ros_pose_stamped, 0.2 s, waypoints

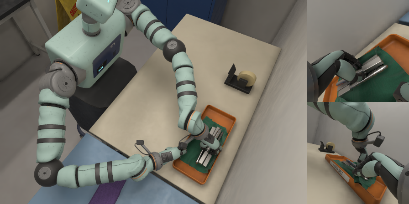R 581 -147 54, 13 71 -69, 76 38 53, 0, tips 8 40 104, 15 39 104, 1 43 108. L 680 -95 32, 4 1 -100, -98 -19 -4, 21, tips 13 -22 104, 18 -56 105, 3 -56 105. Base. Camera 654 -457 883, -28 44 -85, 85 52 -1
right_pose: {position: {x: 0.5807, y: -0.1471, z: 0.0538}, orientation: {x: -0.412, y: -0.823, z: -0.376, w: 0.108}}
right_gripper: {position: 0.0000}
right_thumb: {thumb_x: 0.0084, thumb_y: 0.0402, thumb_z: 0.1038}
right_index: {index_x: 0.0153, index_y: 0.0388, index_z: 0.1042}
right_middle: {middle_x: 0.0009, middle_y: 0.0432, middle_z: 0.1077}
left_pose: {position: {x: 0.6799, y: -0.0947, z: 0.0324}, orientation: {x: -0.771, y: 0.637, z: -0.013, w: 0.015}}
left_gripper: {position: 0.0212}
left_thumb: {thumb_x: 0.0125, thumb_y: -0.0223, thumb_z: 0.1043}
left_index: {index_x: 0.0178, index_y: -0.0559, index_z: 0.1051}
left_middle: {middle_x: 0.0033, middle_y: -0.0562, middle_z: 0.1050}
base: {forward: 0.0000, left: 0.0000, turn_left: 0.000}

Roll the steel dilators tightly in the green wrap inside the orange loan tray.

right_pose: {position: {x: 0.5806, y: -0.1471, z: 0.0540}, orientation: {x: -0.412, y: -0.823, z: -0.376, w: 0.108}}
right_thumb: {thumb_x: 0.0144, thumb_y: 0.0542, thumb_z: 0.0988}
right_index: {index_x: 0.0163, index_y: 0.0288, index_z: 0.1002}
right_middle: {middle_x: 0.0040, middle_y: 0.0336, middle_z: 0.1027}
left_pose: {position: {x: 0.6786, y: -0.0948, z: 0.0345}, orientation: {x: -0.771, y: 0.637, z: -0.013, w: 0.016}}
left_gripper: {position: 0.0248}
left_thumb: {thumb_x: 0.0126, thumb_y: -0.0193, thumb_z: 0.1043}
left_index: {index_x: 0.0178, index_y: -0.0599, index_z: 0.1050}
left_middle: {middle_x: 0.0033, middle_y: -0.0602, middle_z: 0.1050}
base: {forward: 0.0000, left: -0.0001, turn_left: 0.000}
